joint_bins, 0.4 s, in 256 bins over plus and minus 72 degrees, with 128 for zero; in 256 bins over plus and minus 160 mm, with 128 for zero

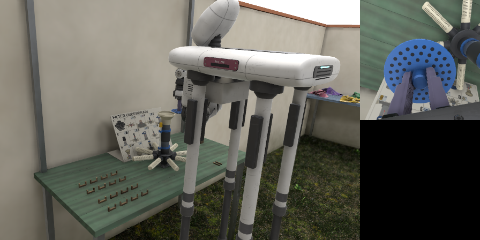R joints 92 105 -84 103 105 -93 -20, 624 -308 324, 1 0 -100, -53 85 -1, 20. Torso joints 664. Base. Camera -528 948 744, 65 -71 -28, -73 -68 6

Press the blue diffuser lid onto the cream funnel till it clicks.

129 139 144 141 145 122 161 25 127 128 128 128
